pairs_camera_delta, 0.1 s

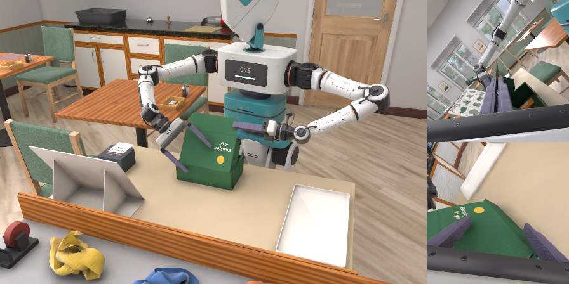R -64 62 1486, 72 69 5, -69 72 9, 127. L 92 -67 1483, -93 -15 32, 29 21 93, 3. Base. Camera 845, -1 -89 -45

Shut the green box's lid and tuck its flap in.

R: position x=+0 y=+0 z=+0 rotation rx=-0.1 ry=-0.1 rz=+0.0 | L: position x=+0 y=+0 z=+1 rotation rx=-0.1 ry=+0.0 rz=-0.1 grip=-3 | base forward=+0 left=+0 turn_left=+0.0
